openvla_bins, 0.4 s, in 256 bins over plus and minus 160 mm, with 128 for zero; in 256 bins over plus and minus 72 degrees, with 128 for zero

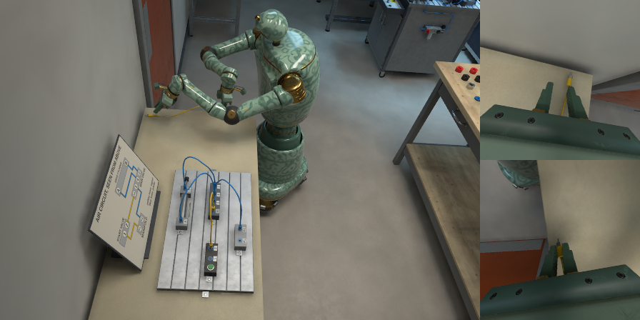R -90 -270 1964, -19 68 71, 18 73 -66, 12. L -421 -259 1866, -66 51 54, -2 -74 67, 28. Base. Camera 1324, 8 -67 -74

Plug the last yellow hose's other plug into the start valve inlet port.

127 126 129 128 125 130 0 123 127 135 128 130 131 64 128 128 128
